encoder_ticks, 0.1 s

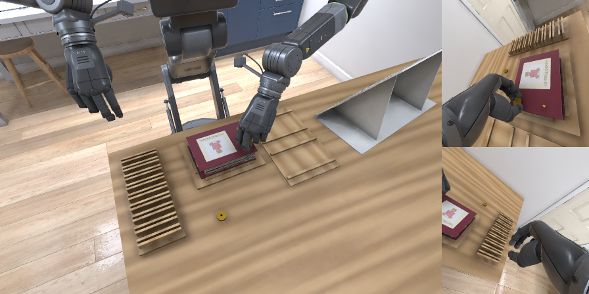R joints 95 75 -95 128 -121 67 -121, 421 -289 198, 0 0 -100, 100 1 0, 10, tips 15 34 124, 24 59 125, 7 59 125, -10 40 66, -22 39 60. L joints 77 30 -96 94 61 -42 25, 495 18 60, 1 -1 -100, -65 76 -1, 13, tips 16 -33 123, 25 -60 125, 4 -62 124, -10 -43 56, -22 -42 51. Torso joints 324. Base. Camera 864 -180 556, -59 19 -79, 31 95 0
3127,2903,970,3508,668,2813,676,10,15,34,124,24,59,125,7,59,125,-10,40,66,-22,39,60,2923,2393,953,3121,2743,1568,2330,13,16,-33,123,25,-60,125,4,-62,124,-10,-43,56,-22,-42,51,324,0,0,2048

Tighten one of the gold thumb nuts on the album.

3128,2903,970,3508,669,2812,676,10,16,34,125,24,59,125,7,60,125,-10,40,66,-21,39,59,2923,2393,952,3117,2749,1578,2317,0,19,-69,105,21,-44,118,5,-45,116,-10,-43,56,-21,-42,51,324,0,0,2048
